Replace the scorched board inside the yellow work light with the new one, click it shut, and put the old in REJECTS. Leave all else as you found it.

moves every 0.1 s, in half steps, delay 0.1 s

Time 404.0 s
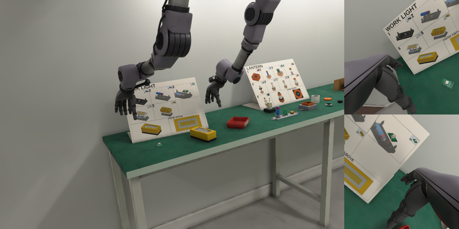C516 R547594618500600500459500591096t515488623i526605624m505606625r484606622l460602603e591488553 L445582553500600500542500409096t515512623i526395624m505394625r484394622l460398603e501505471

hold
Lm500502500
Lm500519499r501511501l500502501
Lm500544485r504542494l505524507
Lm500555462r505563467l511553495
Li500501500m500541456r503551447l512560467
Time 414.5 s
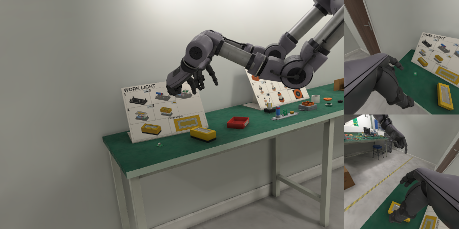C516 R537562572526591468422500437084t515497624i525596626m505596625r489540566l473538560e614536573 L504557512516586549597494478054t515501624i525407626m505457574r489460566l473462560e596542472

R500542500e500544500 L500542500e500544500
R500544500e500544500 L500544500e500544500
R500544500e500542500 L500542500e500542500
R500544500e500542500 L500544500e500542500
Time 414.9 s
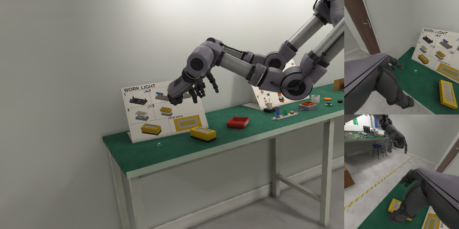C516 R537570572525591468422500437084t515497624i525596626m505596625r489540566l473538560e614543573 L504564512516586549597494478054t515501624i525407626m505457574r489460566l473462560e596549472

R500540500e500542500 L500540500e500540500
R500542500e500542500 L500542500e500544500
R500544500e500544500 L500544500e500544500
R500544500e500544500 L500544500e500544500
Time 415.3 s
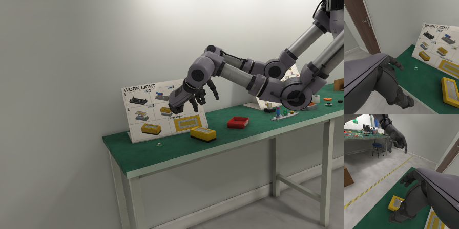C516 R537579572525591468422500437084t515497624i525596626m505596625r489540566l473538560e614552573 L504573512516586549597494478054t515501624i525407626m505457574r489460566l473462560e596558472

R500544500e500544500 L500546500e500544500
R500542500e500542500 L500542500e500542500
R500540500e500542500 L500540500e500542500
R500540500e500542500 L500538500e500542500
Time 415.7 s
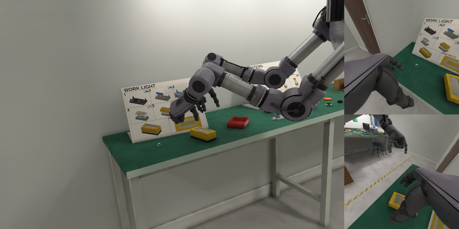C516 R537588572525591468422500437084t515497624i525596626m505596625r489540566l473538560e614561573 L504583512516586549597494478054t515501624i525407626m505457574r489460566l473462560e596567472

R500538500e499542501 L500536500e499542501
R500532500e499542501 L500532500e497542503
R500522500e499532501 L500524500e499530501
R500516500e500520500 L500516500e499518501
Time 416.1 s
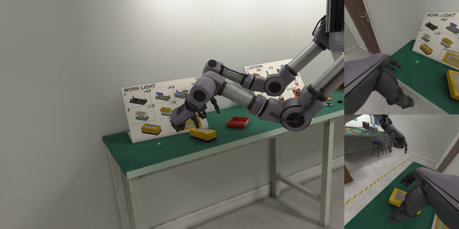C516 R537596572525591468422500438084t515497624i525596626m505596625r489540566l473538560e614571574 L504591512516586549597494478054t515501624i525407626m505457574r489460566l473462560e595577472

R499508501 L500508500
hold
R500502500
hold
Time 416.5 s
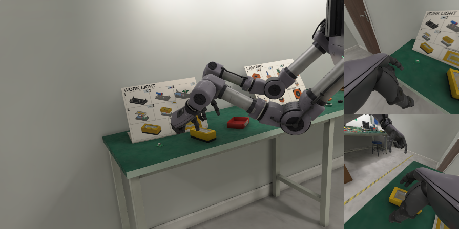C516 R537598572525591468422500437084t515497624i525596626m505596625r489540566l473538560e614572574 L504592512516586549597494478054t515501624i525407626m505457574r489460566l473462560e595578472

hold
R497504500 L497502503
R482516501 L488510522
R463528501500502500500 L475518547
R452534504 L465526568500502500500
